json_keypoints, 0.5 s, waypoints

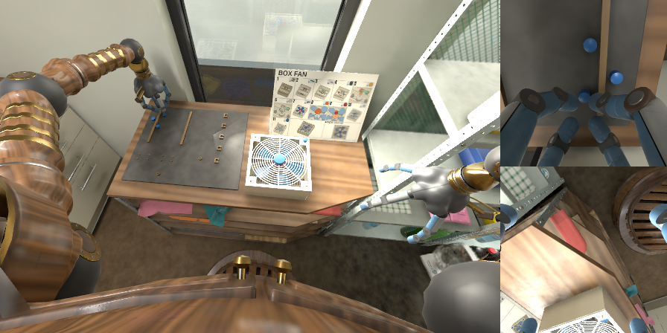R 366 -419 213, 9 15 -99, -25 96 12, 195, tips 0 -110 179, 109 0 179, 0 109 179, -109 0 179. L 815 519 73, 0 0 -100, -71 71 0, 24, tips 0 22 179, 22 0 179, 0 -22 178, -22 0 178. Base. Head 6 60. Camera 102 6 820, 49 5 -87, 10 -100 0
{"right": {"points": [355.5, -436.5, 331.2, 393.4, -522.4, 200.1, 338.5, -315.7, 225.9], "thumb": [0.0, -109.6, 178.9], "index": [109.4, 0.0, 179.0], "middle": [0.0, 109.5, 179.0], "ring": [-109.4, 0.0, 179.0]}, "left": {"points": [815.4, 519.0, 193.1, 799.6, 534.4, 73.1, 830.9, 503.0, 73.1], "thumb": [0.0, 22.0, 178.9], "index": [21.5, 0.2, 178.8], "middle": [-0.5, -22.0, 178.3], "ring": [-21.8, 0.2, 178.4]}, "base": [0.0, 0.0, 0.000], "head": [0.098, 1.050]}

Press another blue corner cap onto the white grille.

{"right": {"points": [355.4, -436.5, 331.3, 393.2, -522.4, 200.2, 338.3, -315.7, 225.8], "middle": [0.1, 109.4, 179.0]}, "left": {"points": [816.6, 516.8, 193.1, 800.7, 532.7, 73.1, 832.4, 501.0, 73.1], "thumb": [0.0, 21.6, 178.9], "index": [21.9, 0.2, 178.9], "middle": [-0.5, -22.3, 178.5], "ring": [-21.5, 0.2, 178.8]}, "base": [0.0, -0.2, 0.000], "head": [0.096, 1.050]}
